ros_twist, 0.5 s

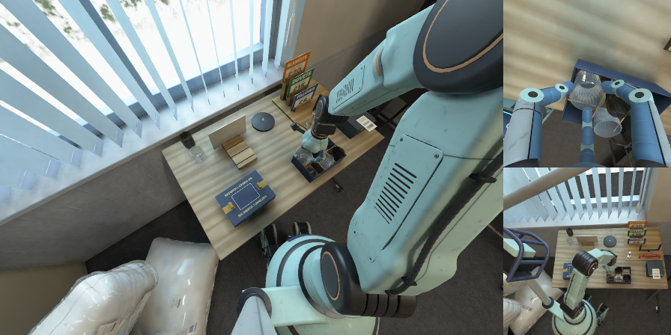R 355 -45 79, -2 0 -100, 30 -95 -1, 47, tips 0 -31 146, 27 17 146, -28 16 146. Base. Camera 35 206 690, 42 -3 -91, -7 -100 0

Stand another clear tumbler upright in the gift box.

twist: {linear: {x: 0.000, y: 0.000, z: -0.002}, angular: {x: 0.00, y: 0.00, z: 0.00}}
gripper: {position: 0.056}
thumb: {thumb_x: 0.000, thumb_y: -0.045, thumb_z: 0.013}
index: {index_x: 0.053, index_y: 0.028, index_z: 0.019}
middle: {middle_x: -0.052, middle_y: 0.028, middle_z: 0.019}
cmd_vel: {linear: {x: 0.000, y: 0.000}, angular: {z: 0.000}}
